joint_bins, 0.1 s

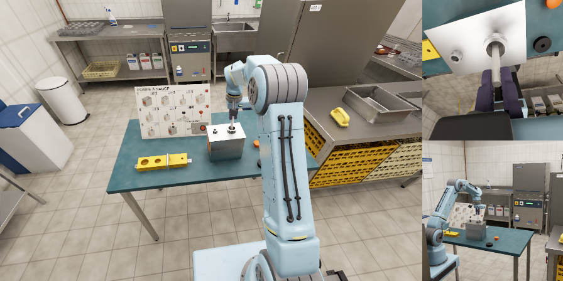R joints 1 37 0 78 -22 76 -22, 645 -4 1104, 0 0 -100, 0 -100 0, 10. Torso joints 587. Base. Camera 21 174 1578, 71 -9 -70, -13 -99 0

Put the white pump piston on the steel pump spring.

128 128 128 128 128 128 128 94 128 128 128 128
